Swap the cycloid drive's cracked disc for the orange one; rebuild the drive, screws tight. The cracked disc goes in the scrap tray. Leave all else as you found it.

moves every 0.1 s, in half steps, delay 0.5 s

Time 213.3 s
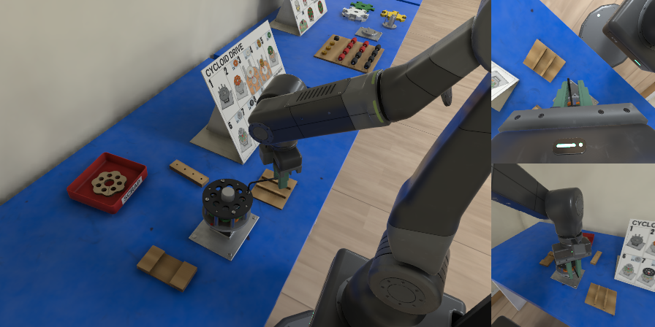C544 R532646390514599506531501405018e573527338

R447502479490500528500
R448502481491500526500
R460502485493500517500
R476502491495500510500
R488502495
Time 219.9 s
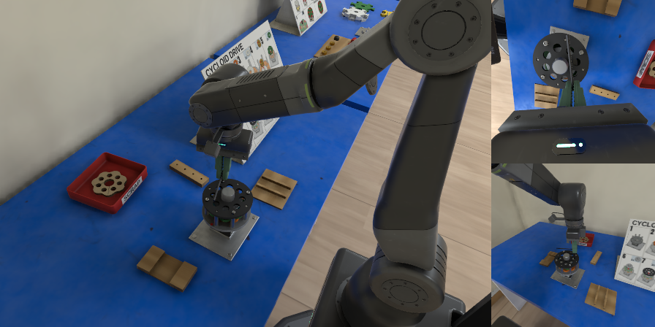C544 R499647392500600500402500519004e556531346

R499500503499488498500
R498500501502498499500
R497500499503510501500
R501500497501496502500
R503500497500474500500
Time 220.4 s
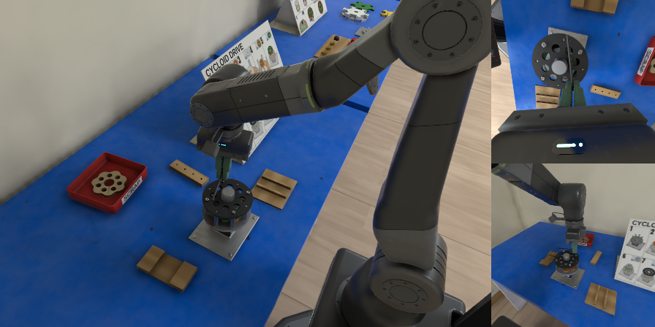C544 R499647392499600500402499521004e556531346

R506500498500466500500
R506500500500464500500
R504500501500462500500
R505500503500462500500
R504500501500462500500
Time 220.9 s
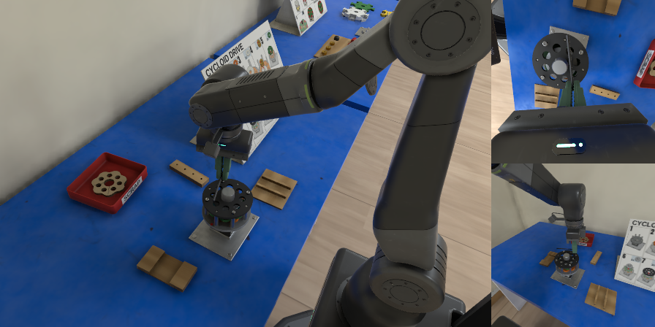C544 R499647392500600500401500515004e556531346

R504500501500464500500
R502500499500464500500
R502500499500462500500
R503500501502462499500
R503500501500464500500
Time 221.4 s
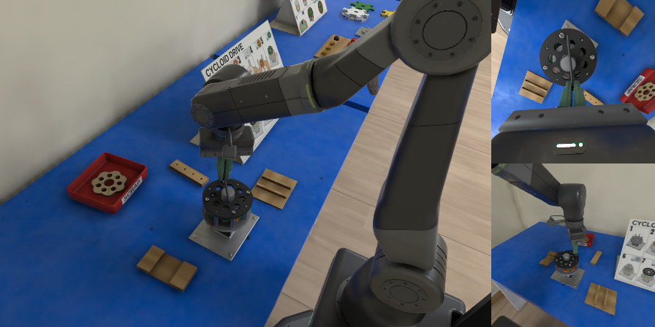C544 R499647392499600500402499480004e556531346

R503500501500464500500
R503500501500464500500
R503500501500462500500
R503500501500468500500
R502502499502490499500
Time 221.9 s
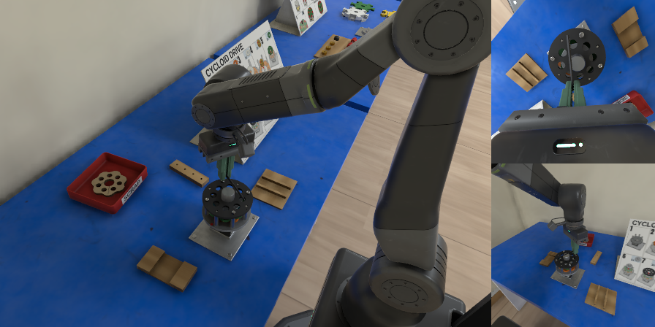C544 R500647392500600500416500446004e556531346

R501502497502512499500
R501502497500520500500
R502502499498516501500
R502502499500508500500
hold
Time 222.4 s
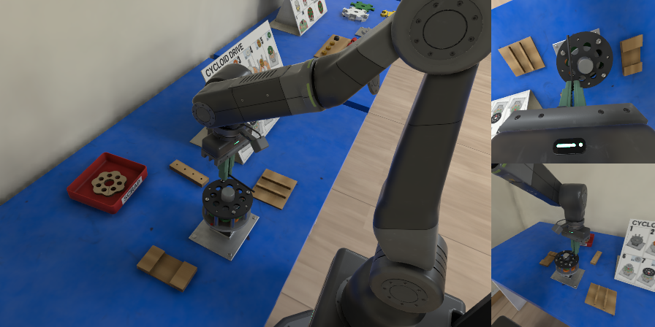C544 R500647392500600500436500423004e556531346

hold
R502502499500502500515
hold
hold
hold
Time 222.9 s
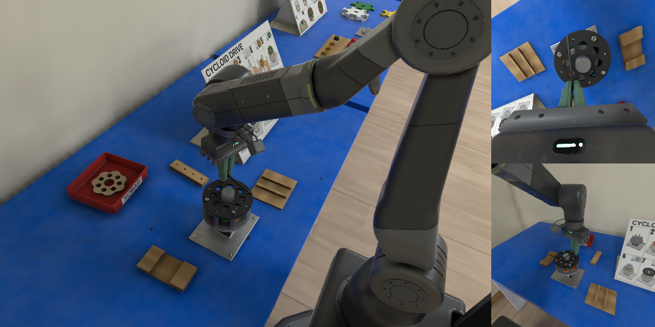C544 R500647392500600500428500431004e556531346

R500500500
hold
R501498497
R508498491503500503500
R516496484506500505500
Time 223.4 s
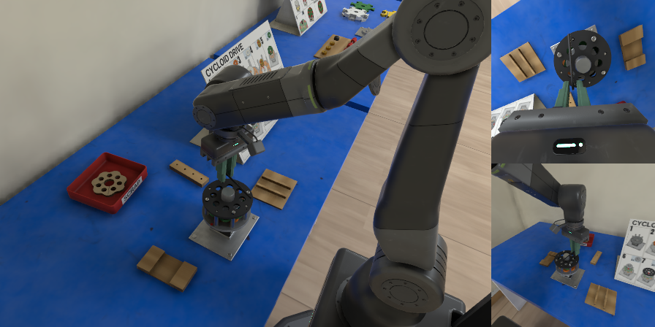C544 R500648392500600500427500431019e556531346

R534494466506500505500
R546496452
R547498450497500499500
R541504456492500494500
R526510471
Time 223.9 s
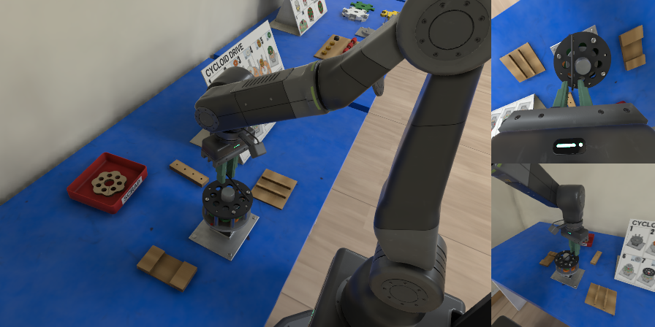C544 R501647391498600502427500431019e557531345

R513514488
R505510496499500498500
R502504499
hold
R500500500500500500482
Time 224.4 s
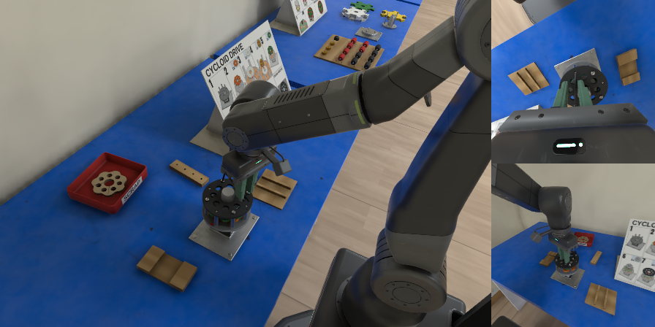C544 R512648380499600501427500431019e568528339

hold
hold
hold
hold
hold
hold
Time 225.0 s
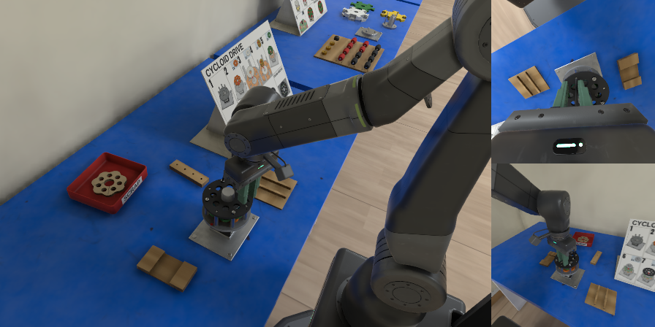C544 R513649379500600500427500431019e568528339

hold
R500494500492500496500
R500488500486500490500
R501486502485500486500
R498488501488500487500
R495494497494510494500
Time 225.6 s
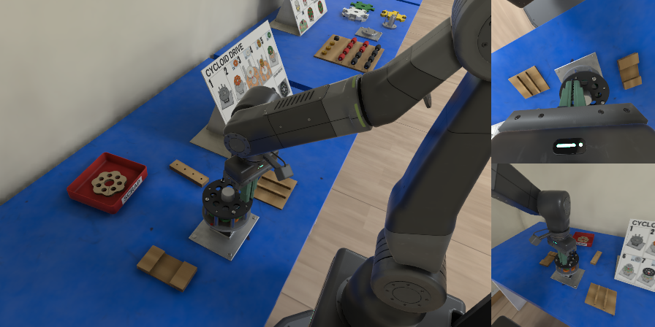C544 R513649379500600500427500431003e568528339

R491498490497522499500
R478500484500540500500
R467500481500558500500
R459500481500568500500
R453500485498572501500
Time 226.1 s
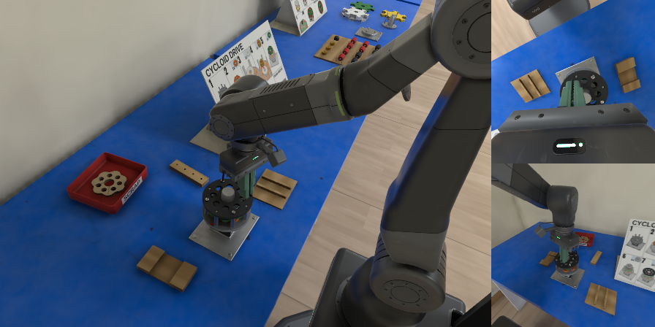C544 R513647379509599490427500431003e563529342

R450500493499574503500
R449500499501574502500
R450500509501574502500
R452498515501574502500
R455500523501574502500
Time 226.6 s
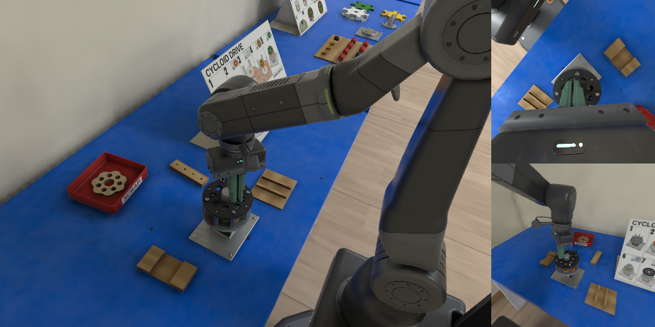C544 R506647375505599486405501468003e561530342

R459500530501574502500
R463500535500574500500
R469500541502576499500
R474500546503576501500
R480500550503574501500
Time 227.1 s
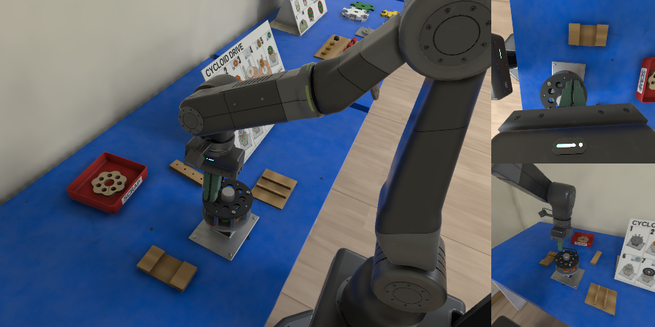C544 R492646375495599486408500538003e556531343

R489500552502574499500
R496500554502576499500
R505500555502576499500
R511500555502576499500
R520500552502576499500
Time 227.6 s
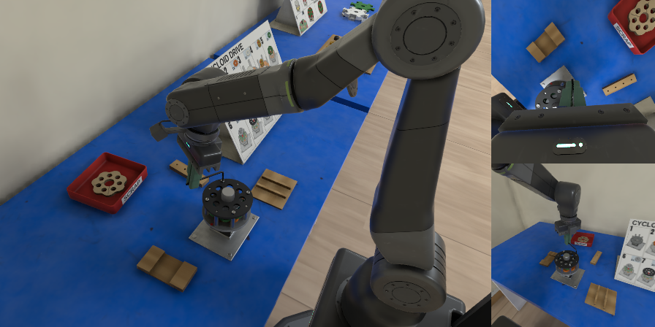C544 R482646385487599493455501590003e550533346

R528500550502576499500
R536500548502576499500
R543500543504576499500
R549500535503576497500
R553500530501576497500
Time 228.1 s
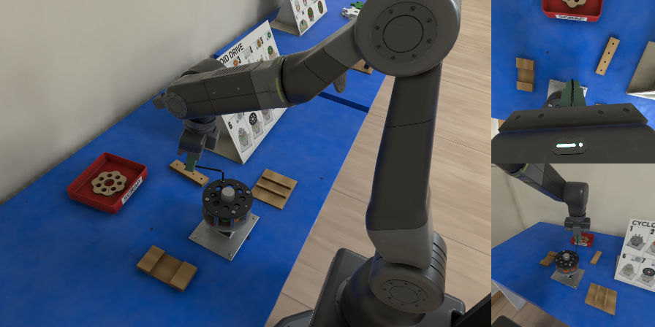C544 R480646398485599502525501597003e548534350

R557500522501576497500
R561500514501576497500
R564500505499578498500
R564500497499578496500
R562500489499572496500
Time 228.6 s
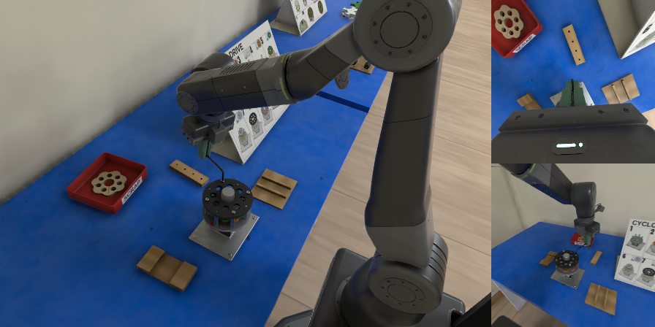C544 R488646409491599512582501557003e549534352

R555500483499566496500
R545500482498550494500
R533500485496532495500
R522500489497516497500
R516500491
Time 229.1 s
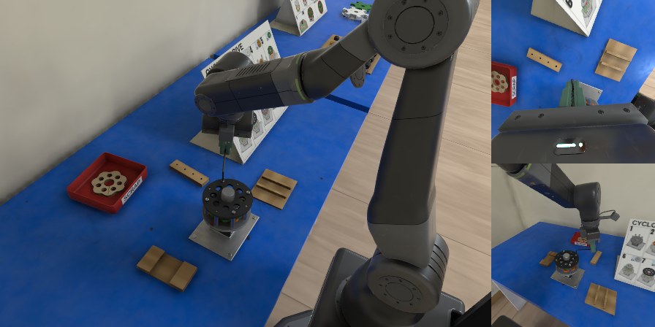C544 R501646413500599515599502489003e554533351

hold
hold
R523500487497520497500
R529500480497534497500
R526500482497524497500
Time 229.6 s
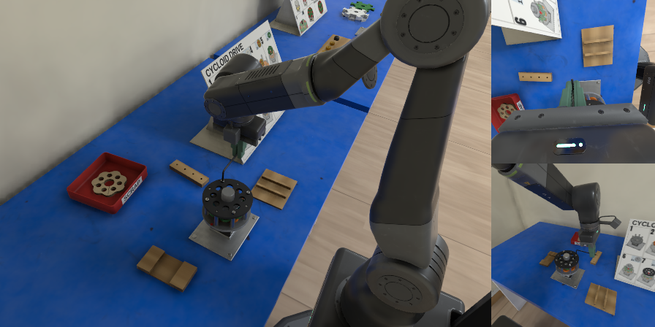C544 R508646411505599514588502453003e556532350

hold
R513500490497504497500
hold
hold
hold
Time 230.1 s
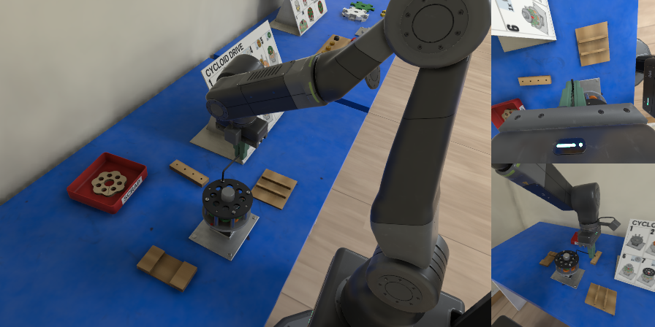C544 R510646410507599514582502443003e557531349

R520500483497518497500
R526500475497532497500
R524500478497526497500
hold
hold
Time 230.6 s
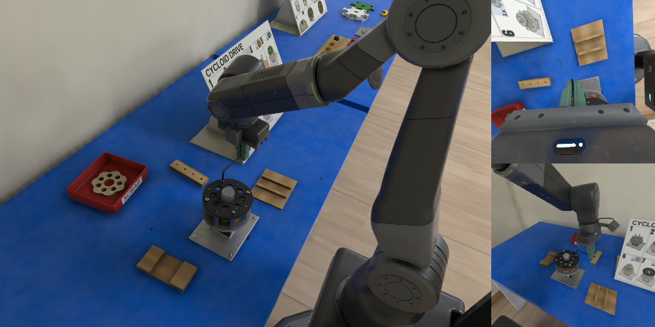C544 R511646409507599513580502440003e557531349

hold
R517500480497518497500
R523500472497532497500
R519500475497526497500
hold
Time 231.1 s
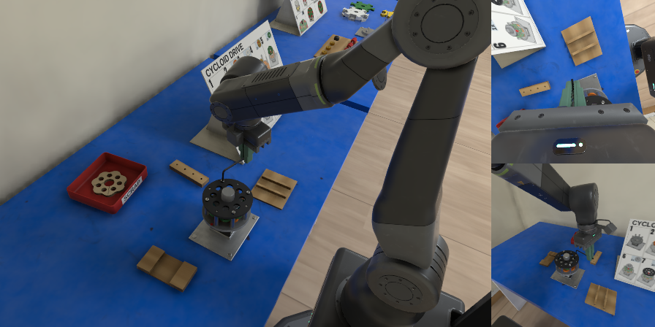C544 R513646407509599512570502429003e558531348

hold
hold
R516500476497518499500
R520500469497532499500
R517500474495524497500
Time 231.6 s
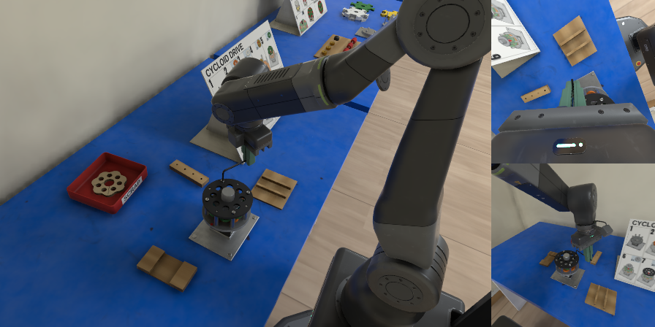C544 R515646405511599511559502419003e559531348

hold
hold
R511500476497518499500
R515500468497532499500
R512502471496524499500
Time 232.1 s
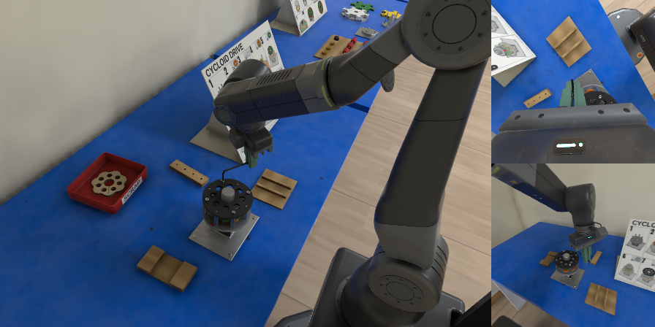C544 R516646403512599509547502412003e560530347

hold
hold
hold
R509500474496518499500
R511500467496530499500
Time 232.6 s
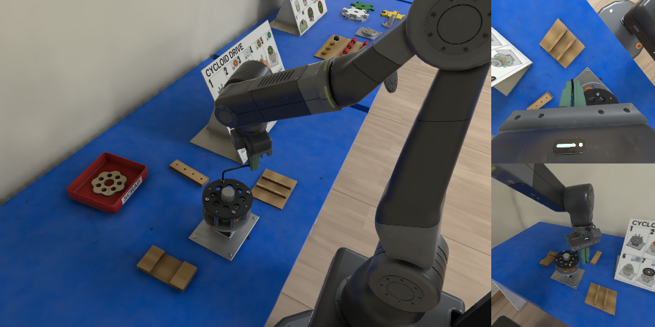C544 R517646401513599508535502406003e561530346

R508502470496524499500
hold
hold
hold
R504502474496518499500
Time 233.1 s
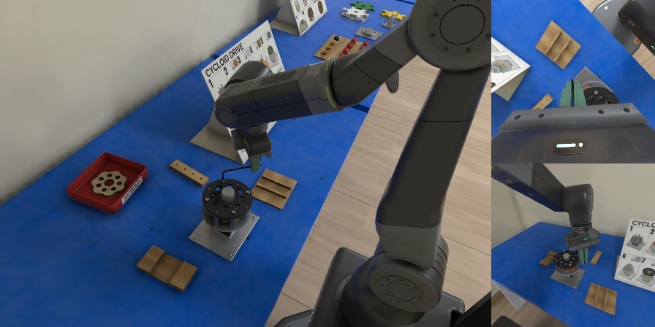C544 R518646399514599506527502404003e561530346

R506502465496530499500
R505502469496524499500
hold
hold
hold
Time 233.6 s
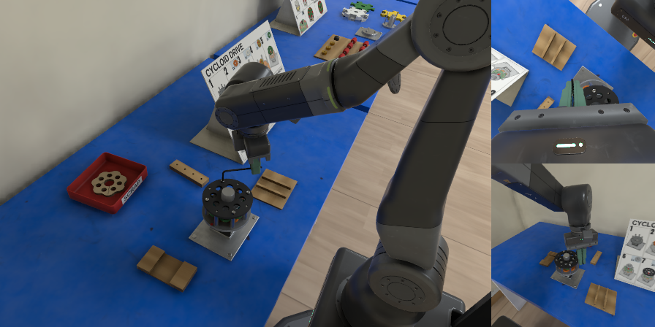C544 R518646398514599505519502402003e562530345

R502502474496518501500
R501502464496532501500
R501502468496524501500
hold
hold
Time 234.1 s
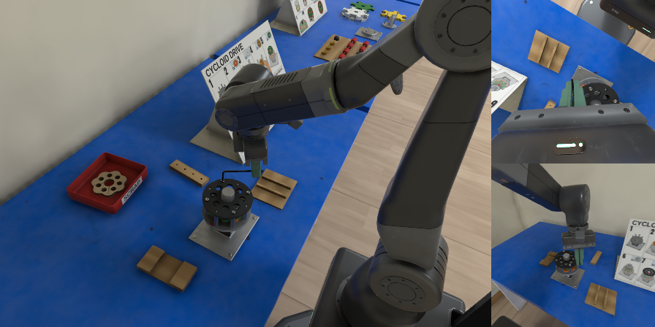C544 R518646395515599503507502400003e562530345

R498502473494518500500
R496502466496532501500
R497502470496524501500
hold
hold
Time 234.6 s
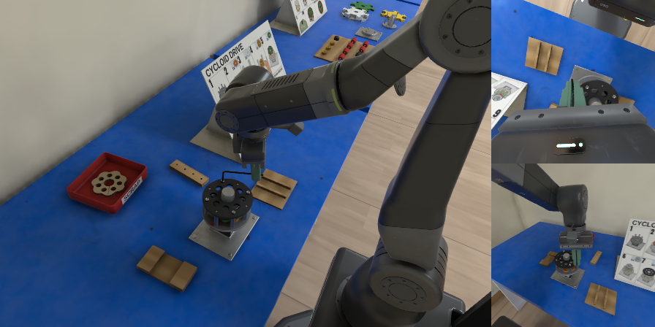C544 R519646393515599501493502400003e563529344

hold
R498502480494498500513
R498502486492488500500
R499502498492478502500
R501500510494472502500
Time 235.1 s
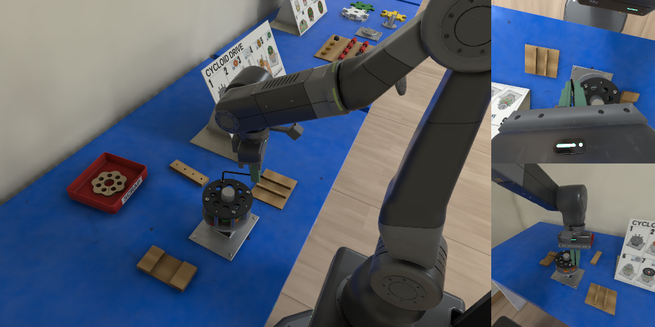C544 R518646391515599500480503402005e563529343

R504500520496474501500
R503500518498482501500
R496500508499490504500
R484500501499496511500
R466500498498500521500
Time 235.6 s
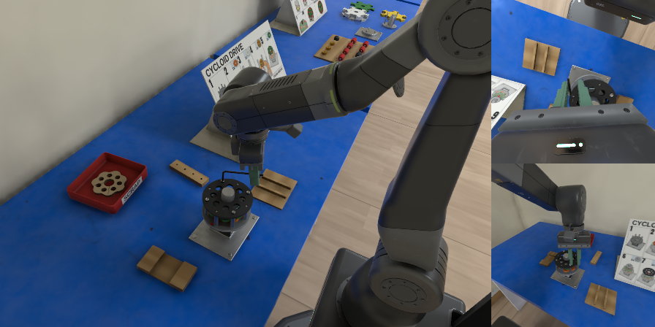C544 R518647391515599500493501400018e562529344

R451500497499500530500
R444500494499500530500
R446502496500500527500
R460502498500500519500
R474502498499500511500
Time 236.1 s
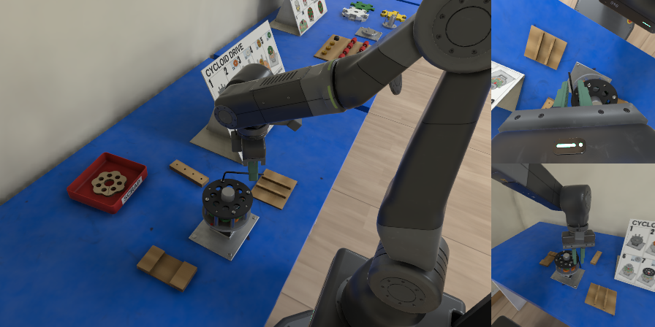C544 R516647394509600500505500400018e562530345

hold
R497500499
R501500497501500502482
hold
R502498499
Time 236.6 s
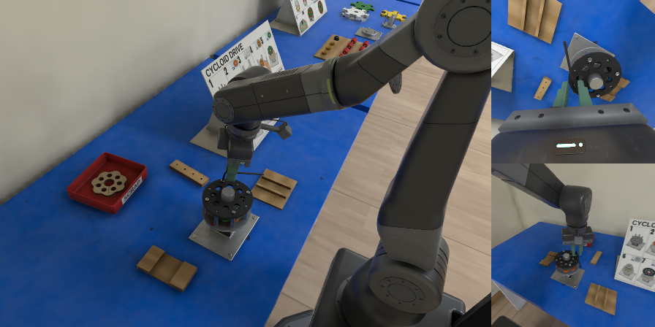C544 R502647394487599499505500400018e562530345

hold
hold
hold
hold
hold
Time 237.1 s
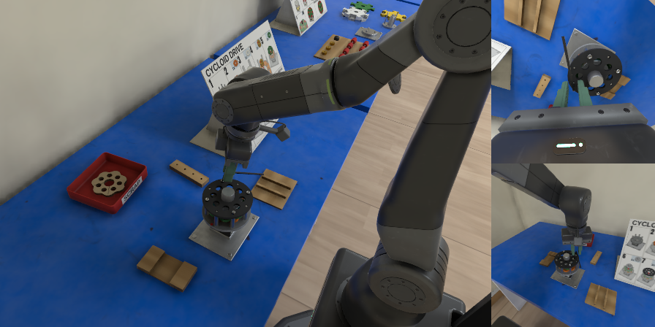C544 R501648393485599500505500400018e562530345

R498498501501498483500
R496496499501496468500
R496494499502496479500
R500492500
R500488500
R500488500500498500500
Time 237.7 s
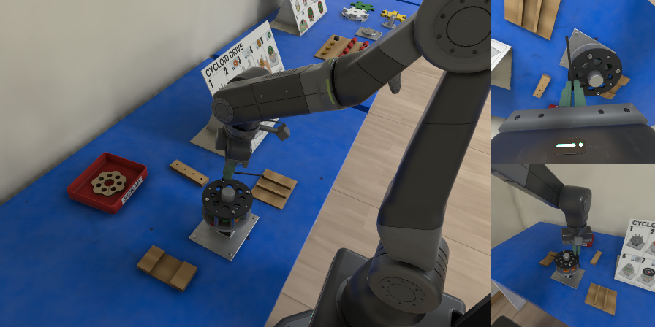C544 R501647393486599500506500400004e562530345

R501492497500492500500
R499494498500480500500
R499496496500458500500
R496498495500436500500
R494498494500416500500
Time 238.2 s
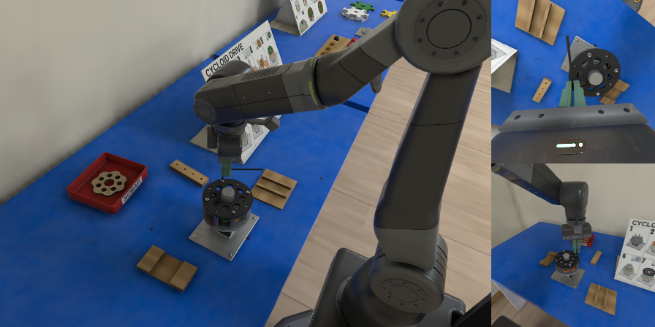C544 R501645394500600500508500400004e557531346

R491500492500402500500
R491500492500396500500
R491498490500396500500
R490498488500396500500
R490500488500394500500
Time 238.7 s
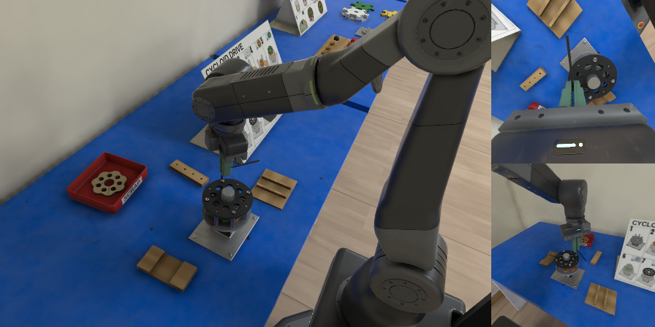C544 R500644393500600500546500411004e558531345

R490500488499394498500
R490498487499394498500
R489498485500394500500
R491500484500394500500
R491500484500396500500
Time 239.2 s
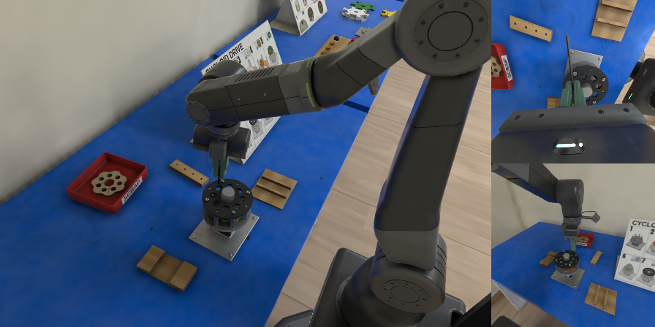C544 R497644390500600500600500491004e557531345

R493498483500396500500
R495498483500394500500
R494500481500394500500
R495500483500394500500
R497498482500394500500
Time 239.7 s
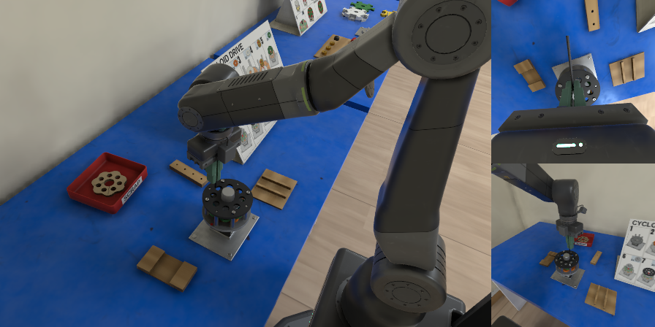C544 R494645387500600500560500580004e555531344

R498498482500396500500
R499498484500396500500
R500500485500396500500
R500500485500400500500
R501498489500416500500
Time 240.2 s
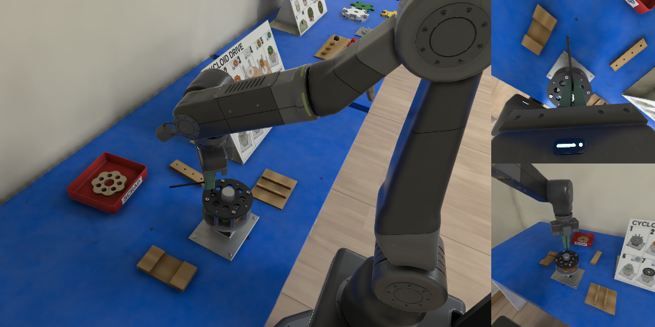C544 R492645382500600500464500593004e555531342

R502500493500438500500
R501506496498462501500
R501510497498482501500
R502506499500494500500
hold
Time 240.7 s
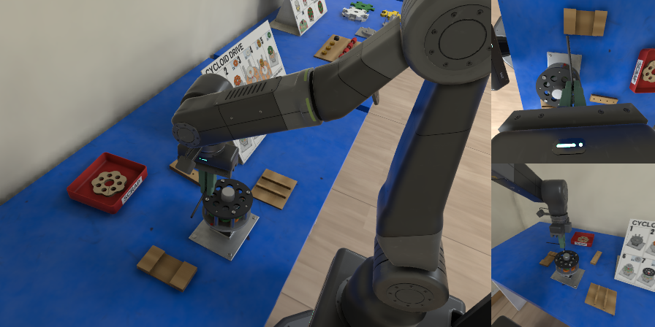C544 R491645378500600500403500523004e556531341

hold
R500500500
R500502500
R502504499
R502502499500502500500
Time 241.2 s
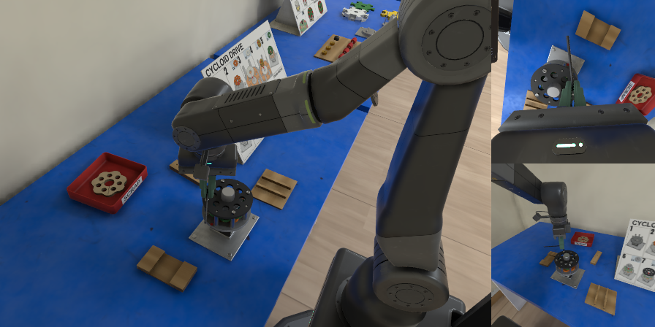C544 R491646377500600500400500498004e555531341

R501502497500510500500
R501502497500516500500
R501502497500504500500
R506502498500488500500
R504502501500498500500
R503502503499512498500
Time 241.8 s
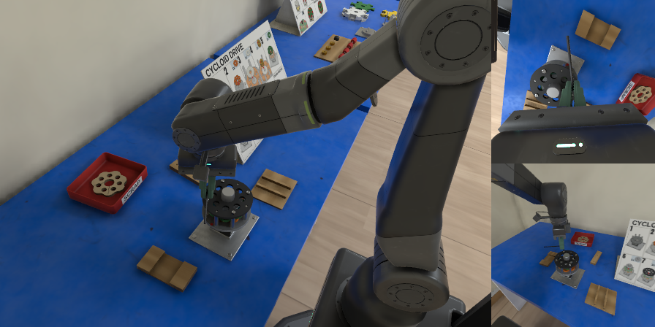C544 R491646377500600500400500498004e555531341

R501502504499502498500
R499502504500488500500
R498502501500498500500
R497502499502512499500
R501502497501498502500
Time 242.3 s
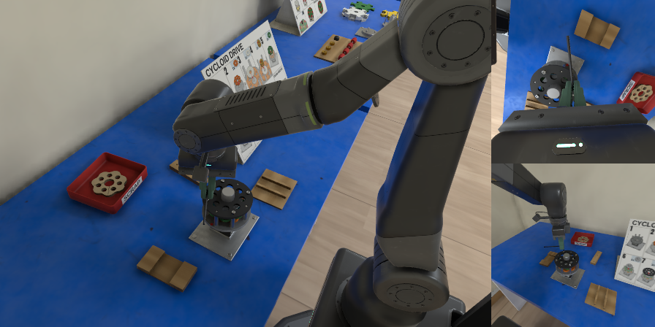C544 R491647377499600501400499502004e555531341

R504502499501474502500
R506502500500464500500
R506502500500462500500
R505502503500462500500
R503504503499462498500
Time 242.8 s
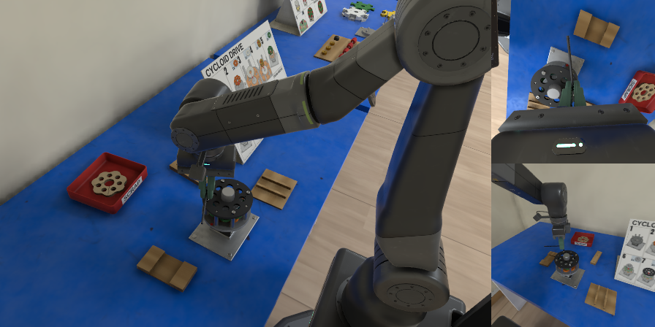C544 R491647377501600500400501505004e554531341

R503504503499462498500
R503504501500462500500
R503504501500462500500
R503504501500462500500
R503504501500462500500
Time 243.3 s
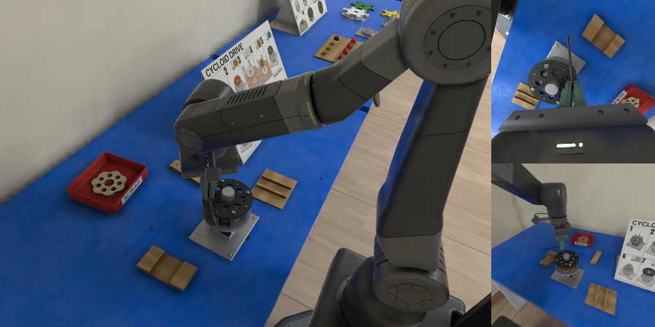C544 R492647377499600500403499474004e555531341

R503500501500464500500
R503498501500464500500
R503498501500462500500
R503500501501462502500
R503500501501468502500
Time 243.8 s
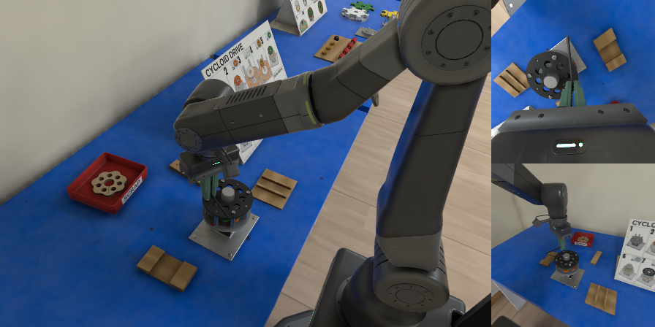C544 R492647377500600500419500442004e555531341

R502500499500490500500
R500500500499512498500
R500502500500518500500
R500502500500516500500
hold
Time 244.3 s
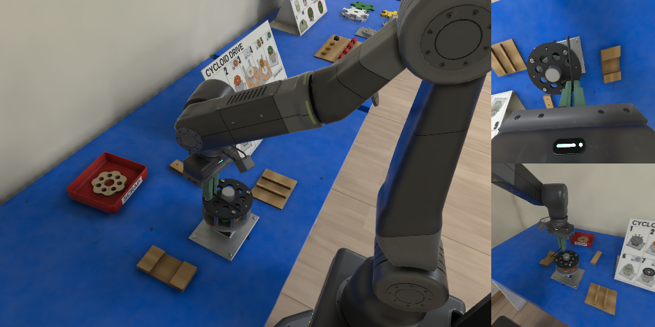C544 R493647377500600500444500417004e555531341

hold
hold
R502502499501502502515
hold
R502502499500500500500
